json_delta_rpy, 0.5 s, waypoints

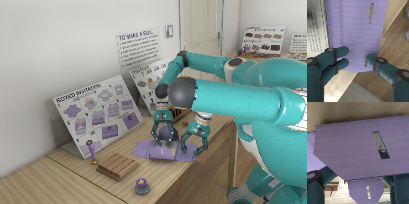R 451 -138 26, 7 46 -89, -95 29 8, 24, tips 0 -21 146, 12 20 146, -12 20 147. L 340 -49 25, 30 -9 -95, -91 27 -31, 28, tips 0 23 145, 12 -23 146, -12 -23 147. Base. Camera 503 808 607, -2 -93 -37, -100 5 -7

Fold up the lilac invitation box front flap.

{"right": {"position": {"x": -0.7, "y": -2.8, "z": -13.8}, "rotation": {"roll": -0.6, "pitch": -0.3, "yaw": 0.0}, "grip": 0.22, "thumb": {"thumb_x": 0.0, "thumb_y": 0.2, "thumb_z": 0.6}, "index": {"index_x": 0.0, "index_y": 6.8, "index_z": 3.7}, "middle": {"middle_x": 0.0, "middle_y": -0.5, "middle_z": -0.5}}, "left": {"position": {"x": -11.4, "y": 3.4, "z": 1.5}, "rotation": {"roll": -0.1, "pitch": -0.1, "yaw": 0.0}, "grip": 0.25, "thumb": {"thumb_x": 0.0, "thumb_y": 3.0, "thumb_z": 1.0}, "index": {"index_x": 0.0, "index_y": 0.5, "index_z": -0.1}, "middle": {"middle_x": 0.0, "middle_y": 0.3, "middle_z": 0.1}}, "base": {"forward": 0.0, "left": -0.1, "turn_left": 0.0}}
